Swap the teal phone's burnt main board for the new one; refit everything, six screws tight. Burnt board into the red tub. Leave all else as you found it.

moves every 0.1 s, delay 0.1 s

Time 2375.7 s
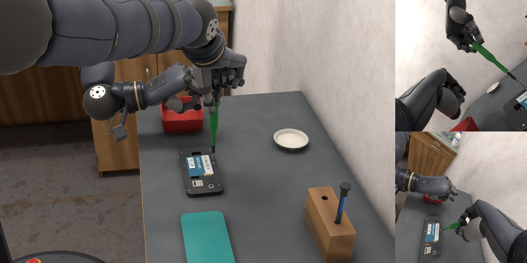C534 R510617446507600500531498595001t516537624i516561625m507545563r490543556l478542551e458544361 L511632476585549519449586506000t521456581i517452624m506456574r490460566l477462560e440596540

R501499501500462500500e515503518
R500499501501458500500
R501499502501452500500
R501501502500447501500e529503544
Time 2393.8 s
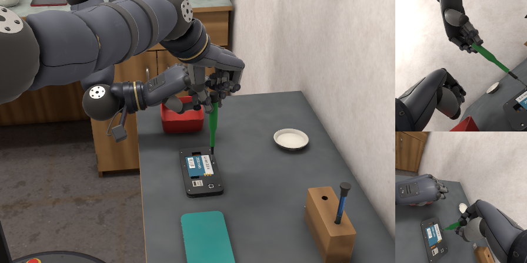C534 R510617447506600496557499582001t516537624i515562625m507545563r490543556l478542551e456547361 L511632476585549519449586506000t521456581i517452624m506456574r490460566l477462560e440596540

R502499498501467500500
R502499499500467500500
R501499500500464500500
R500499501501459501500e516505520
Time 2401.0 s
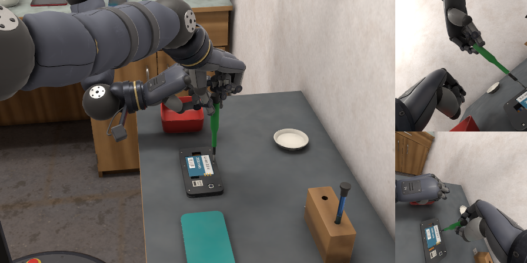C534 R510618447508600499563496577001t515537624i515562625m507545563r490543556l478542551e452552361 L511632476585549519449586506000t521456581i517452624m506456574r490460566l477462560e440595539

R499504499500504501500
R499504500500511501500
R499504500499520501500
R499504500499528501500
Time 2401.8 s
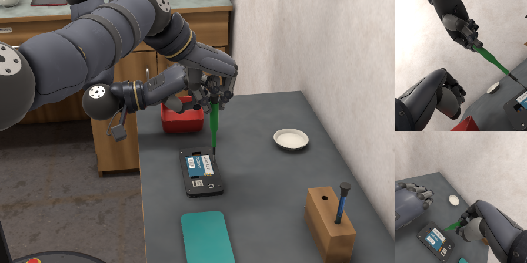C534 R510618447505600496595496530001t515537624i515562625m507545563r490543556l478542551e449564367 L510632476585549519449586506000t521456581i517452624m506456574r490460566l477462560e440595539

R500504501499534500500
R500504500500534501500
R499504500500530501500e506516529
R499504500499524500500
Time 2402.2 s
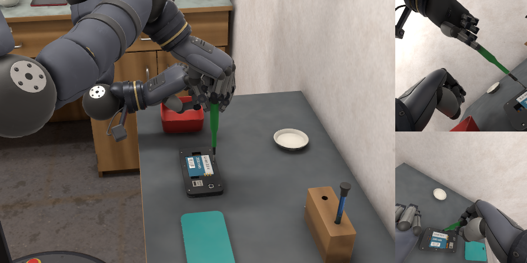C534 R510618447503600495598496481001t515537624i515562625m507545563r490543556l478542551e450573379 L510632476585549519449586506000t521456581i517452624m506456574r490460566l477462560e440595539

R500504500499515500500
hold
hold
hold
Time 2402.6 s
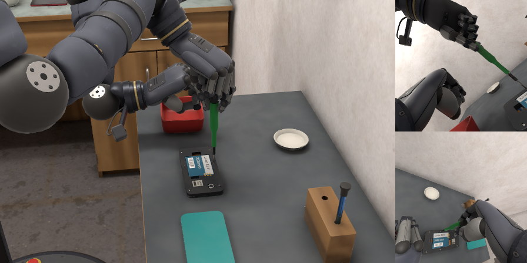C534 R510618448502600494593496465001t515537624i515562625m507545563r490543556l478542551e452577385 L511632476585549519449586506000t521456581i517452624m506456574r490460566l477462560e440596540

R500502499
R500500499
R500498499
R500496499500498501500
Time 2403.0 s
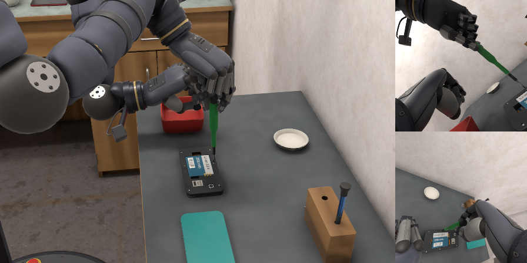C534 R509617447502600493593496465001t516537624i515561625m507545563r490543556l478542551e452576385 L511632476585549519449586506000t521456581i517452624m506456574r490460566l477462560e440596540

R500496499500489500500
R500498499500477500500
R500500499500461500500e495477463
R500500498500449500500
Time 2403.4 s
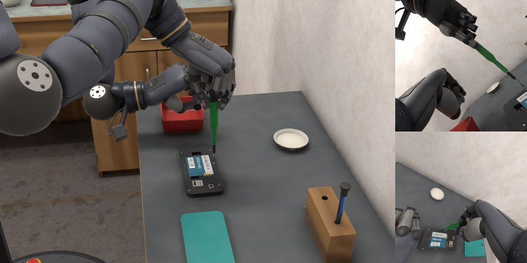C534 R510617447503600494600497497001t516537624i515561625m507545563r490543556l478542551e451571376 L511632476585549519449586506000t521456581i517452624m506456574r490460566l477462560e440596540

R500500497500445500500
R500500498501445500500e501459466
R501499499501452500500
R501498500501460500500e514462487
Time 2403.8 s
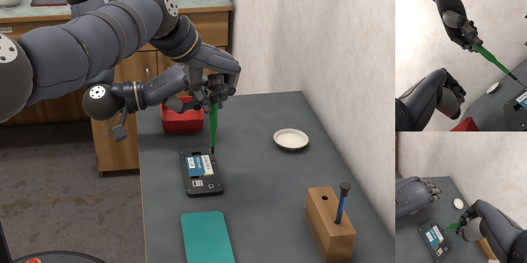C534 R510617446507600496578497562001t516537624i515561625m507545563r490543556l478542551e450559364 L511632476585549519449586506000t521456581i517452624m506456574r490460566l477462560e440595539

R501500500501464501500
R502500499501466501500
R502499499501468500500
R502499499501469500500
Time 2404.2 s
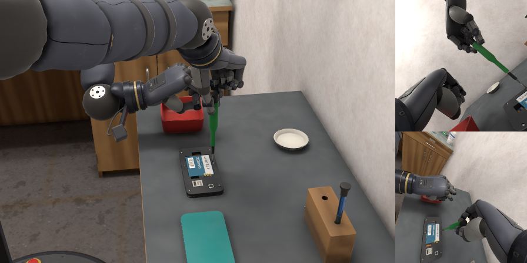C534 R510617446507600501531497595001t516537624i515561625m507545563r490543556l478542551e458544361 L511632476585549519449586506000t521456581i517452624m506456574r490460566l477462560e440595539

R501500500500467500500e512500512
R501499501500462500500
R501499502501458500500e519505524
R501500502501453501500
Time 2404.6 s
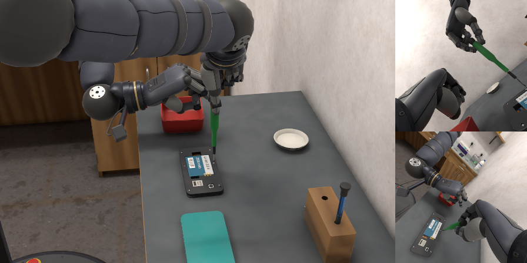C534 R511617446505600505478496597001t516537624i515561625m507545563r490543556l478542551e464545368 L511632476585549519449586506000t521456581i517452624m506456574r490460566l477462560e440596539

R501500501500448500500
R501500502500445500500t501517494e529499549
R501500502500444500500
R501499502499443500500
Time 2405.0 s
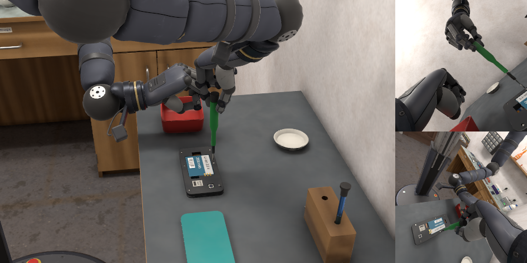C534 R511617447501600508421496561001t515537624i515561625m507545563r490543556l478542551e473546382 L511632476585549519449586506000t521456581i517452624m506456574r490460566l477462560e440596540

R500500501499443499500e520492552
R500500501499450499500
R500500500499462500500
R500501500499477500500
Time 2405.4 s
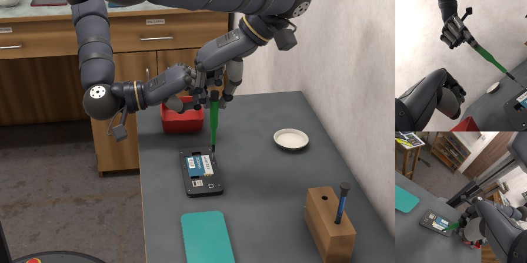C534 R511616448495600506401496484001t515537624i515561625m507545563r490543556l478542551e482543405 L511632476585549519449586506000t521456581i517452624m506456574r490460566l477462560e440596539

R500501499499490499500
R500501499
R500501499
R500501500
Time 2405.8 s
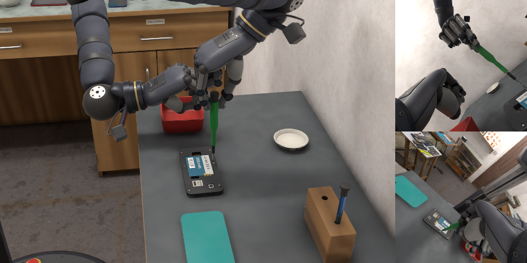C534 R511617447495600505403496475001t515537624i515561625m507545563r490543556l478542551e483543407 L511632476585549519449586506000t521456581i517452624m506456574r490460566l477462560e440596539

hold
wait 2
R500500500
R501500501
hold
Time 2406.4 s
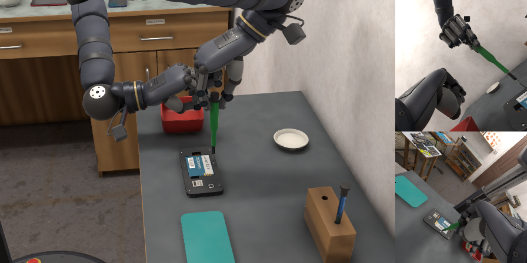C534 R511617447495600505403496476001t515537624i515561625m507545563r490543556l478542551e483543407 L511632476585549519449586506000t521456581i517452624m506456574r490460566l477462560e440596539

hold
R500501500
hold
hold
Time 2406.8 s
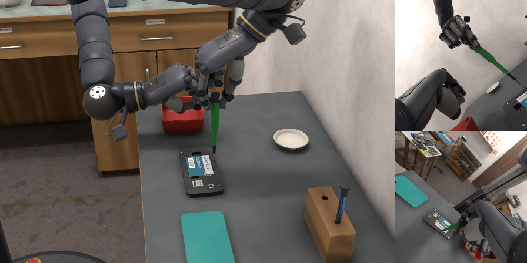C534 R511617448495600505403496476001t515537624i515561625m507545563r490543556l478542551e483543408 L511632476585549519449586506000t521456581i517452624m506456574r490460566l477462560e440596539

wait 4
R499500500
R499501500
hold
R500501500
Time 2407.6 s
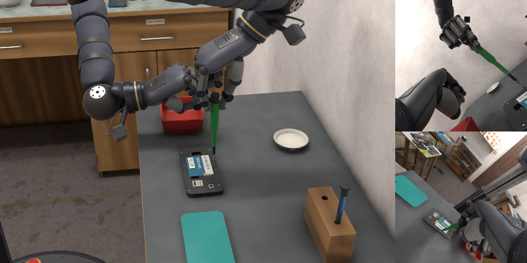C534 R511617448495600505403496476001t515537624i515561625m507545563r490543556l478542551e483543407 L511632476585549519449586506000t521456581i517452624m506456574r490460566l477462560e440596539

hold
hold
R500499500
R500498500
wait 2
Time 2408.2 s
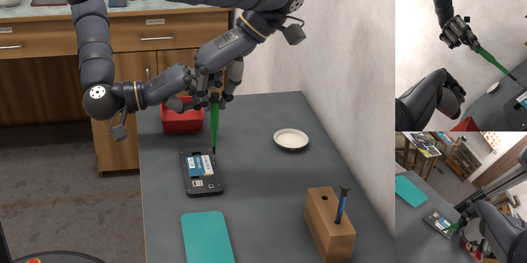C534 R511617448495600505403496476001t515537624i515561625m507545563r490543556l478542551e483543407 L511632476585549519449586506000t521456581i517452624m506456574r490460566l477462560e440596539

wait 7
R500500500
hold
hold
hold
hold
hold
R500502499
R500503499
hold
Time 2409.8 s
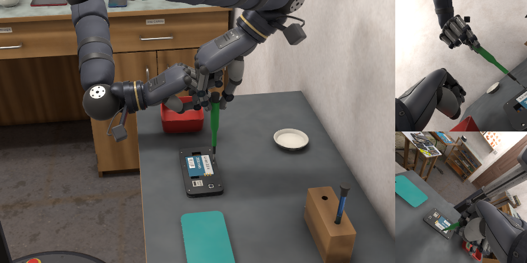C534 R511617447495600505403496476001t515537624i515561625m507545563r490543556l478542551e483543407 L511632476585549519449586506000t521456581i517452624m506456574r490460566l477462560e440596539

hold
R500502500
R500503500
hold
R500503500500501500500
R500504500500506500500
R500503500500513500500
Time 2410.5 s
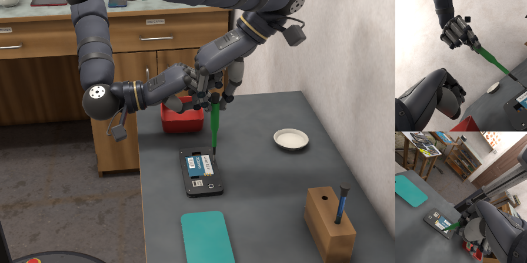C534 R511618448495600505402497479001t515537624i515561625m507545563r490543556l478542551e482544407 L510632476585549519449586506000t521456581i517452624m506456574r490460566l477462560e440595539

R500503499500522500500e497502486
R500503498500529500500t504518494
R500503497500532500500
R499503497500532500500
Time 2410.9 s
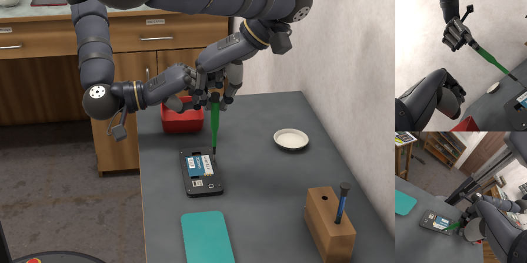C534 R511618447498600506402497517001t515537624i515561625m507545563r490543556l478542551e480545399 L511632476585549519449586506000t521456581i517452624m506456574r490460566l477462560e440595539

R499503498500532500500e490504470
R500503499501531500500
R500503498501526500500
R500503498500519501500
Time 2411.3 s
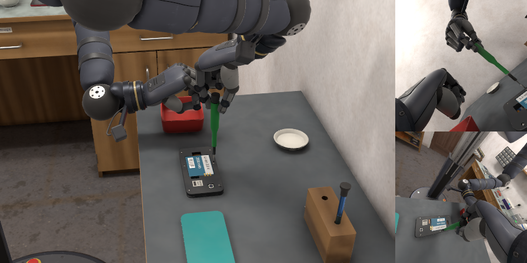C534 R511618447500600507415497553001t515537624i515561625m507545563r490543556l478542551e477546390 L510632476585549519449586506000t521456581i517452624m506456574r490460566l477462560e440596539

R500503499500510501500
hold
hold
R500503500500507500500
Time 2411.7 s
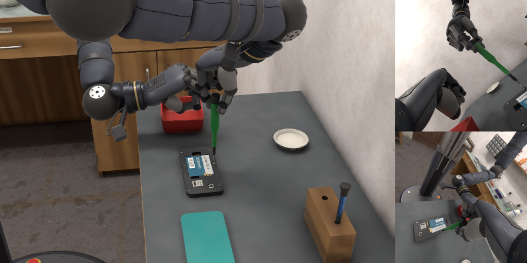C534 R511618447500600507423496563001t515537624i515561625m507545563r490543556l478542551e474547385 L511632476585549519449586506000t521456581i517452624m506456574r490460566l477462560e440596540

R499503499500515500500
R499503498500522500500e488500478
R499504498500528500500
R499503498500531500500
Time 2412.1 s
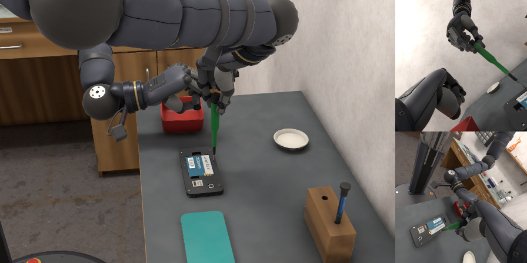C534 R511618447502600507440496580001t515537624i515561625m507545563r490543556l478542551e472547380 L511632476585549519449586506000t521456581i517452624m506456574r490460566l477462560e440596540

R498503499500532500500
R499504499500533500500e483495475
R499503499500531500500
R499503499500525500500
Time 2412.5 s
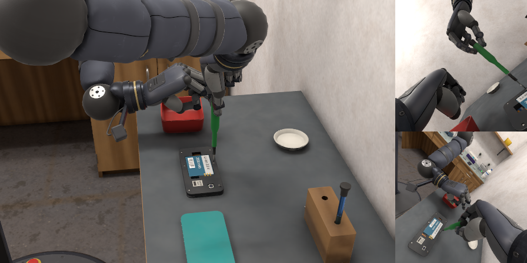C534 R511618446505600505483496599001t515537624i515561625m507545563r490543556l478542551e464546369 L511632476585549519449586506000t521456581i517452624m506456574r490460566l477462560e440596540

R498503500501519500500
R499503500500511500500
hold
hold
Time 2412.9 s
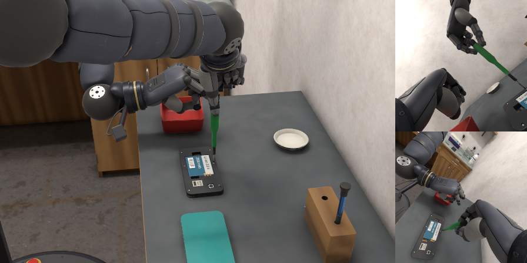C534 R511618446506600503506496600001t515537624i515561625m507545563r490543556l478542551e461544364 L510632476585549519449586506000t521456581i517452624m506456574r490460566l477462560e440596539

R500503499
R500503499500501500500
R500504498500506500500
R499504498500513500500
R498504499499521500500
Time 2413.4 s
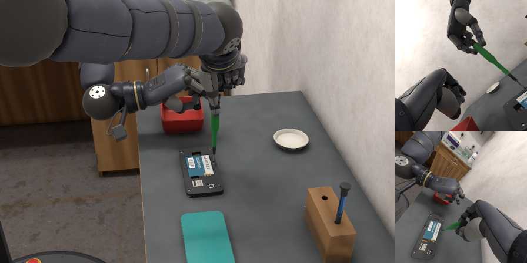C534 R511618446507600503510496599001t515537624i515561625m507545563r490543556l478542551e461543364 L511632476585549519449586506000t521456581i517452624m506456574r490460566l477462560e440596539

R497504500499527501500e491502492
R497504500500530501500e482521493
R498504500500532500500e478531496
R499504499500533500500
